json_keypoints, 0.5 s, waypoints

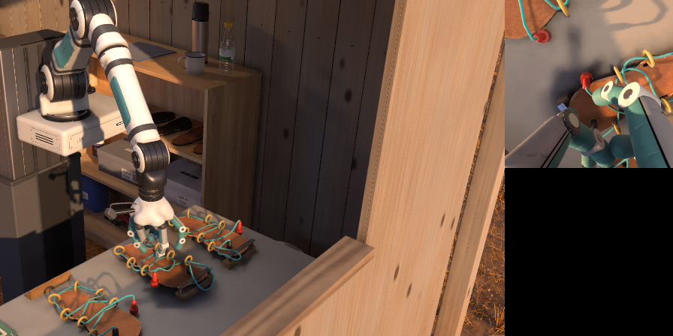R 593 -240 131, 0 1 -100, 0 100 1, 63, tips 0 25 109, 19 -6 147, 16 22 108, -39 53 147, -20 -6 146. Base. Camera 1419 -1240 975, -44 79 -43, 85 51 7
{"arm": {"points": [592.7, -241.1, 251.4, 592.9, -281.6, 131.2, 593.1, -198.9, 131.7], "thumb": [0.0, 25.3, 108.6], "index": [19.2, -6.2, 146.6], "middle": [15.9, 22.2, 108.4], "ring": [-38.5, 53.0, 146.6], "little": [-19.6, -6.5, 146.5]}, "base": [0.0, 0.0, 0.000]}

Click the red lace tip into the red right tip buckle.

{"arm": {"points": [541.5, -235.9, 335.1, 541.3, -275.9, 214.7, 541.5, -193.8, 215.4], "thumb": [0.0, 24.8, 108.7], "index": [19.3, -6.3, 146.6], "middle": [16.2, 21.4, 108.3], "ring": [-38.2, 53.1, 146.3], "little": [-19.6, -6.6, 146.4]}, "base": [0.0, 0.1, 0.000]}
